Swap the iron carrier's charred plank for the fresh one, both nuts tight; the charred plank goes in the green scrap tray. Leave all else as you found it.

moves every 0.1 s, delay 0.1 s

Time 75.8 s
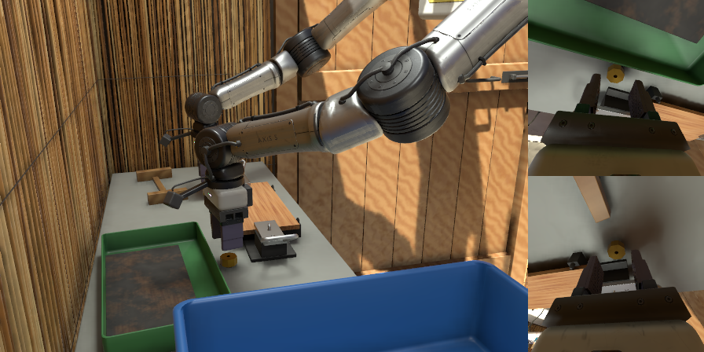C518 R459601553500600500478500597046e526525589 L479601457500600500461500592046e545527418

R501521500 L501522500
R501524500 L500523499
R500519499 L499519500
R500511500499500501460 L500511500500501501460
R500505500500500501460 L500505501500501501460
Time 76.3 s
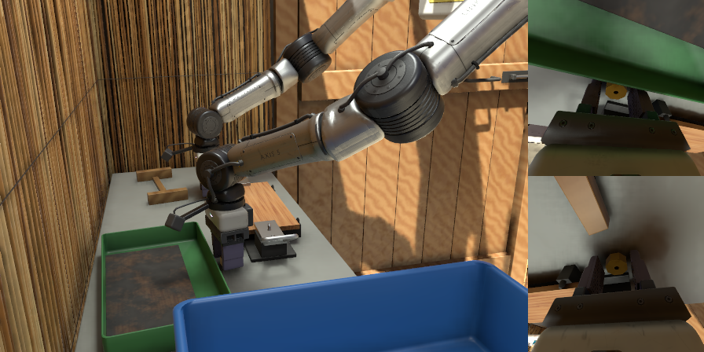C518 R460610553500600500477500597034e526528584 L480610457500600500461500592034e546529424

R500503501500500500466 L500503500500500500466
hold
hold
hold
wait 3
R500495500 L500494499500497500500
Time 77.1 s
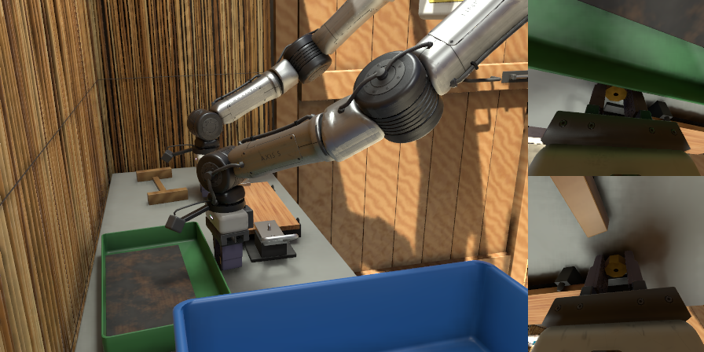C518 R460610553500600500478500597029e526528584 L480610457500600500461500592029e546529425

R500487500 L500485499500492500500
R499472500 L500470500500478500500
R500460500 L500458501500464500500
R504455501 L503456503500456500500e505499479
R511459500 L509462507500454500500e507502485
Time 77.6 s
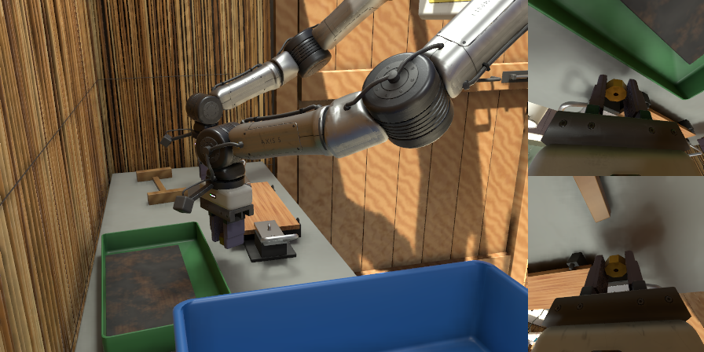C518 R460596553500600500478500597029e527523593 L480595458500600500424499565029e548529416

R523473499500499499500 L519476513500455500500
R532487499 L528488519500457499500
R538497499 L534497522500460499500
R536500499 L533500522500462500500
R526503499 L527503519500468500500e521518509
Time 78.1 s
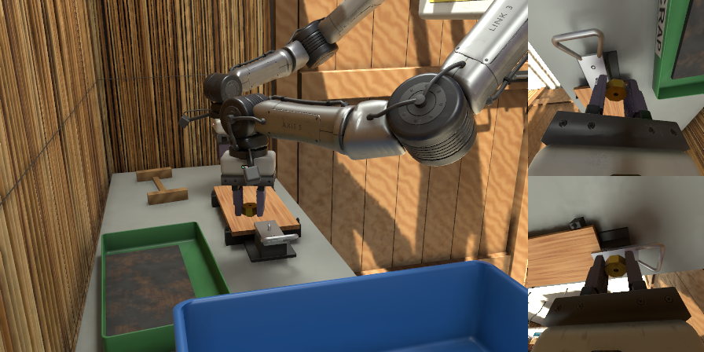C518 R476588553500600500477500597029e535520605 L493588467500600500400500496029e557537416

R516506499 L521505515500475500500e516513508
R506506500 L511506509500486500500
R502506500 L504506503
R500506500 L500506500500499500500
R499506499 L500506499
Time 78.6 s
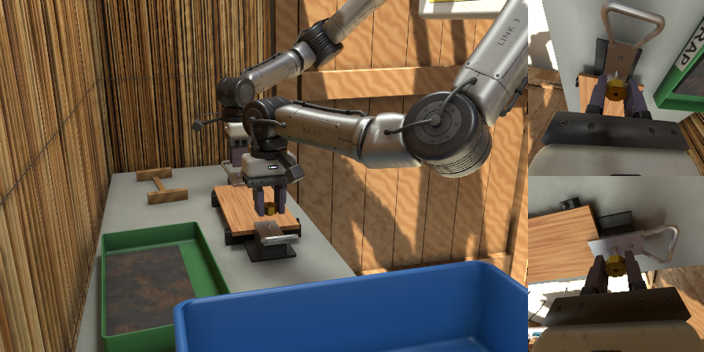C518 R480591553500600500477500597029e537521606 L499591471500600500404500473029e562541419

R500504500 L500505500
R500503500 L499503500
L499501500
hold
hold
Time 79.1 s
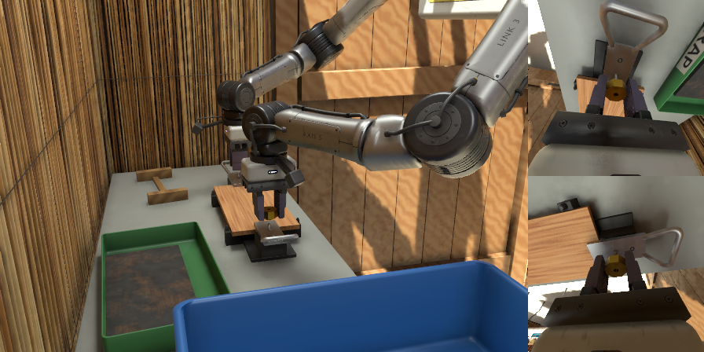C518 R480593553500600500477500597029e537521606 L499593471500600500404500473029e562542419

R499500500 L500500500
R499501500 L500501500
R499503500 L500503500
R500504500500499501500 L500505500500500499500
R500506500 L500506500
R500507500 L500507501
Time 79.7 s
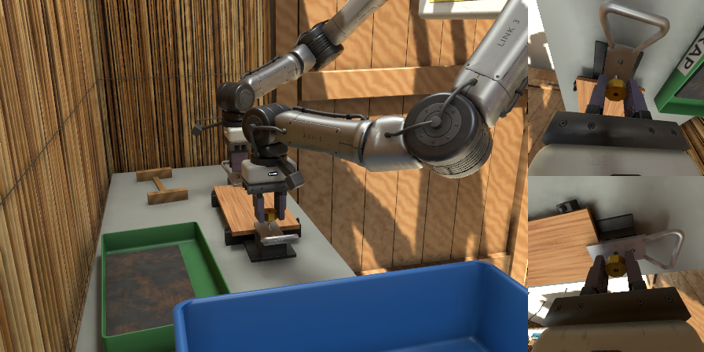C518 R480594553500600500476500597029e537522605 L499594471500600500404500473029e562542420

R500507500e503506496 L500507501
R500507500 L500507500
R500505500 L500505500
R500503500 L500503500
R500501500
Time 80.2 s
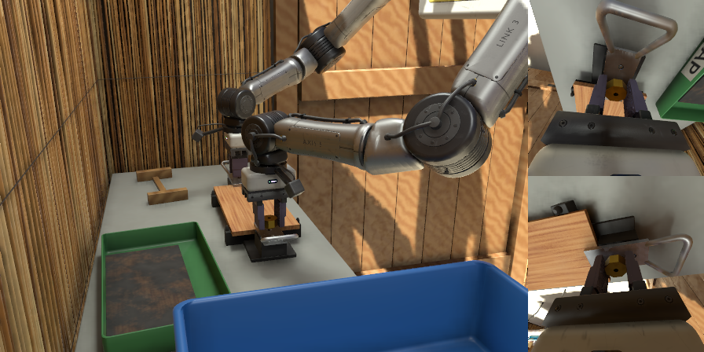C518 R480597553500600500476500597029e538524603 L499597471500600500404500473029e563542421

hold
L500501500
hold
R500501500500505500500 L500501500500504500500
R500501500500525500500 L500501500500525500500
R500501500500548500500 L500501500500548500500e487489487
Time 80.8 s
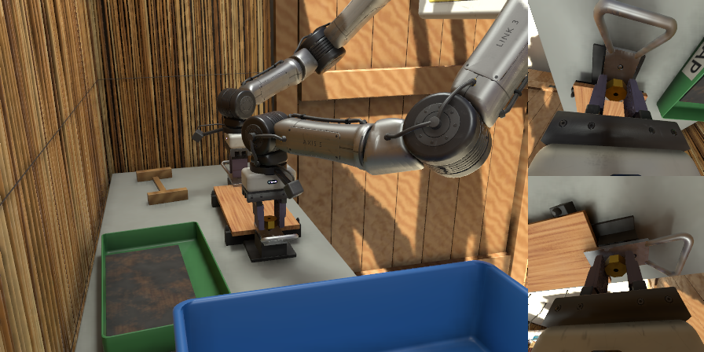C518 R480597553500600500489500599029e539525603 L499597471500600500401500485029e562541420

R500501500500561500500 L500501500500560500500
R500501500500563500500 L500501500501562500500
R500501500500563500500 L501501501500563500500e483484487
R500501500500563500500 L501501501500563500500
R500501500500564500500 L501501500501563500500
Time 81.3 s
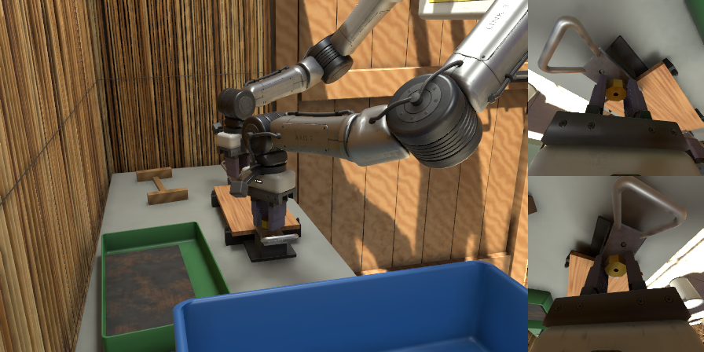C518 R480597553500600500583500555029e544532600 L499597471500600500442500581029e553533413

R500501500500564500500 L501501500500563500500
R499501500499564500500e515519482 L501501500500563500500e485482494
R499501500499564500500 L501501500500563500500
R499501500500564500500 L501501500500563500500
R499501500500563500500 L501501500500563500500
